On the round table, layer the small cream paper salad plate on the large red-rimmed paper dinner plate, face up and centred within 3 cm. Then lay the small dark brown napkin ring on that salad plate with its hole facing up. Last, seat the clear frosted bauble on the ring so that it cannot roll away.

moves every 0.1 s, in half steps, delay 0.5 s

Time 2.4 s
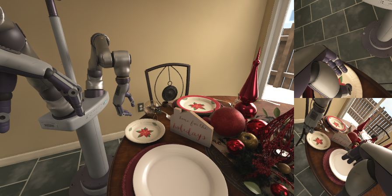C522 R444529312499600500583501556106t516488636i528615637m505616638r482616634 L469579406548581534566442547031t517472637i525425638m506424638r486423634

L491516485500516496500t501494499i500505499m500502499
Lt500502501i500499500m500500501
Lt500498500i500502500m500501500
Lt499503501i500498501m500500501
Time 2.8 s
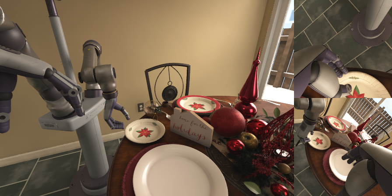C522 R444529312499600500583501556106t516488636i528615637m505616638r482616634 L463588394563576517573435520023t516468636i524428638m506428638r486428634

L500500500
L502502495500496500500m500499500
L504508485500488500500t500501500
L507514481500484500500
L508518483500484500500
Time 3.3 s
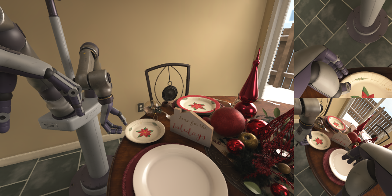C522 R444529312499600500583500556106t516488636i528615637m506616638r482616634 L462590392566574513573433514019t517466636i524431638m506430638r486429634

L508522489500488500500
L507526497
L504522500
hold
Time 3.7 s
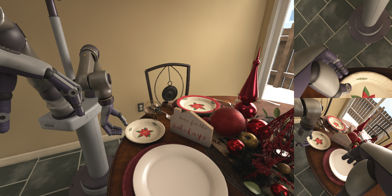C522 R444529312499600500583500556106t516488636i528615637m505616638r482616634 L462592390564574517572433520022t516468637i524429638m506429638r486429634

hold
hold
L500502500
L500508500
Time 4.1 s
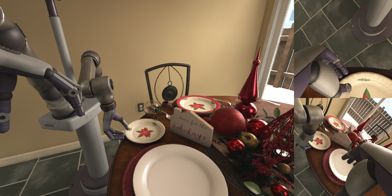C522 R444529312499600500583500556106t516488636i528615637m505616638r482616634 L464597389563574521571433523022t516468637i524429638m505429638r486429634

L500512500
L500512500
L500512500
L500498500i500498500
hold
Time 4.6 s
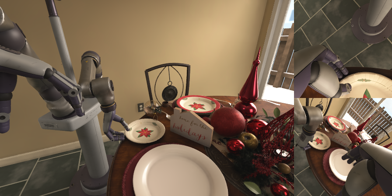C522 R444529312499600500583500556106t516488636i528615637m506616638r482616634 L464597389563574521571433523022t516468637i524429638m505429638r486429634

hold
hold
hold
hold
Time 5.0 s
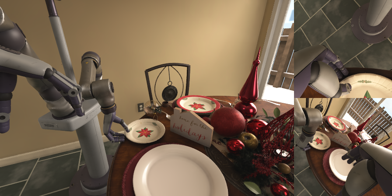C522 R444529312499600500583500556106t516488636i528615637m506616638r482616634 L463599389563574521571433523020t516468637i524432637m506431637r486429634

L508500503
L513498505
L519498507
L523500507
L520500506
L511500504t500497500i500502500m500502500r500503500
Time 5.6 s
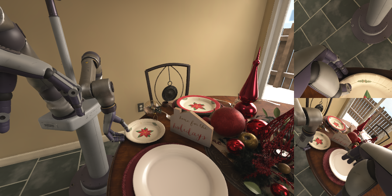C522 R444529312499600500583500556106t516488636i528615637m506616638r482616634 L464599389563574521571433523022t516468637i524429638m505429638r486429634

L505500502t500495500i500504500m500505500r500505500
Lt500495500i500505500r500505500
Lt500495500i500505500m500505500r500505500
Lt500496500i500505500m500505500r500505500
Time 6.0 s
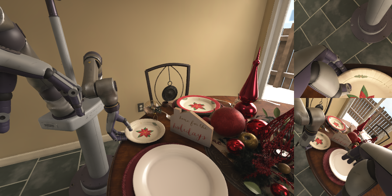C522 R444529312499600500583500556106t516488636i528615637m505616638r482616634 L468598390563575521571433523022t516468637i524429638m506429638r486429634

Lt500496500i500505500m500505500r500505500
Lt500496500i500505500m500505500r500505500
Lt500496500i500505500m500505500r500505500
Lt500495500i500505500m500505500r500505500
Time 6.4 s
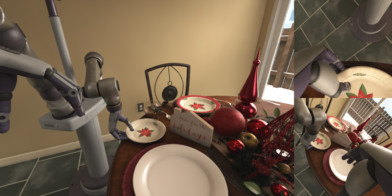C522 R444529312499600500583500556106t516488636i528615637m505616638r482616634 L469598391563574521571433523013t516463637i524433638m506433638r487433634

Lt500499500i500502500m500500499r500504500
Lt500495498i500502499m500500499r500504500
Lt501490496i500504498m500501499r500502499
Lt501488495i500505497m500502499r500502499
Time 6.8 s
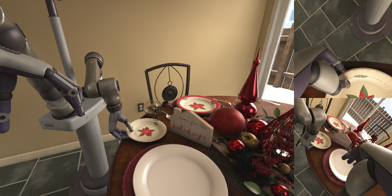C522 R444529312499600500583500556106t516488636i528615637m505616638r482616634 L469598391563574521571433523002t517458637i523439638m505440638r487440634

Lt501489496r500503499
Li500506498m500503499r500503499
Lt501490497
hold
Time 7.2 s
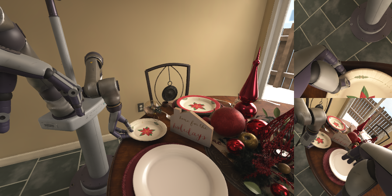C522 R444529312499600500583500556106t516488636i528615637m506616638r482616634 L469598391563574521571433523000t517458637i523441638m505441637r488443635

L499500498m500502499
L491494491
L483486483501500497500
L480480481502500495500
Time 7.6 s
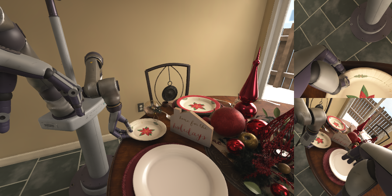C522 R444529312499600500583500556106t516488636i528615637m505616638r482616634 L469598391564574521571433523000t517457636i523442638m506442637r488444634

L481474483502500490500
L481456487506500480500
L481436491511502471500
L483412492510502469500
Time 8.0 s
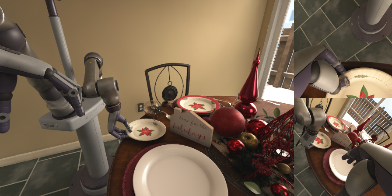C522 R444529312499600500583500556106t516488636i528615637m506616638r482616634 L467597389564574521570432523000t517456636i523442638m506442637r488444634

L491398500510504473500
L516404519506508484500
L546426542502510495500
L574460563500510500500
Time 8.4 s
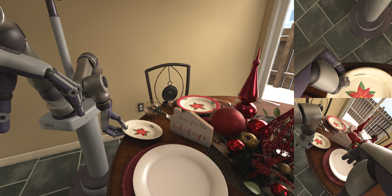C522 R444529312499600500583501556106t516488636i528615637m505616638r482616634 L463587386574563524560422519000t517456636i523442638m505442637r488445634

L587490572501508502500
L594504578501508502500
L595506579499510503500
L593504580499510503500
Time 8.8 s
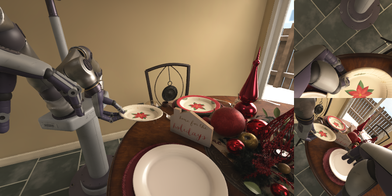C522 R444529312499600500583500556106t516488636i528615637m506616638r482616634 L468566390583552522550414513000t517456636i523442638m506443637r488445634

L594502578500508500500
L594504578500508500500
L594504578501510502500
L594504578501510502500
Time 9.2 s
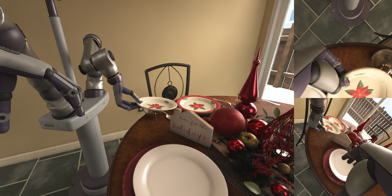C522 R444529312499600500583500556106t516488636i528615637m505616638r482616634 L488566406583553516552415510000t517456636i523442638m505443637r488445634

L591504577498508501500
L592502578498508501500
L595504579501510502500
L594506578501510502500
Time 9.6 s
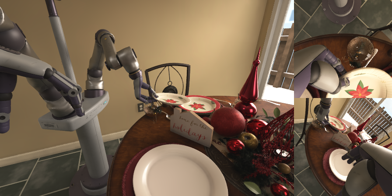C522 R444529312499600500583500556106t516488636i528615637m505616638r482616634 L509567423583554510554416506000t517456636i523442638m506443637r488445634

L591510577501508502500
L583530569500508504500
L568552556501508506500
L550560541501506506500
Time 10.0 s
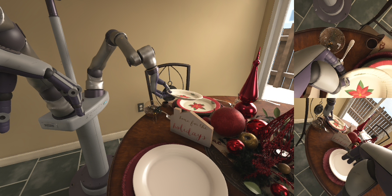C522 R444529312499600500583500556106t516488636i528615637m505616638r482616634 L529567440583555504555417503000t517456636i523442638m506443637r488445634

L534556526500506509500
L520550515500504509500
L511542508502502508500
L505536502502500508500
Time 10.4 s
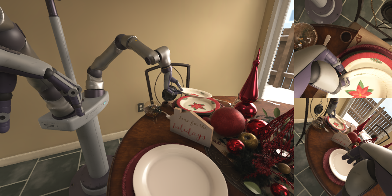C522 R444529312499600500583500556106t516488636i528615637m505616638r482616634 L547574455581559498559419499000t517456636i523442638m505443637r488445634

L504532503500500509500
L501520502
hold
hold
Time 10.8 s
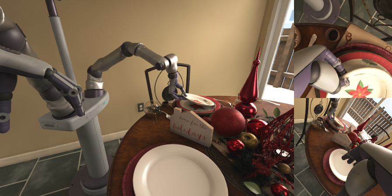C522 R444529312499600500583500556106t516488636i528615637m505616638r482616634 L552585459577564496564423497000t517456636i523442638m506443637r488445634

hold
L504492498t500496499i500503499m500501500r500501500
L506488499t500501500i500499500m500501500r500499500
L502490499m500499500
